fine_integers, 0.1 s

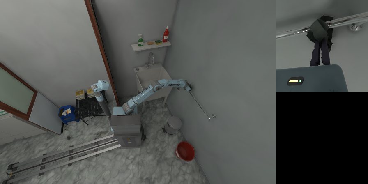R 323 -771 1014, 21 -74 -64, 96 27 0, 5. Base. Camera -516 -94 2057, 60 -2 -80, -3 -100 0
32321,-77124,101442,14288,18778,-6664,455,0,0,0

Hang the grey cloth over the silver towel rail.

32314,-77125,101451,14314,18753,-6670,0,0,1,0
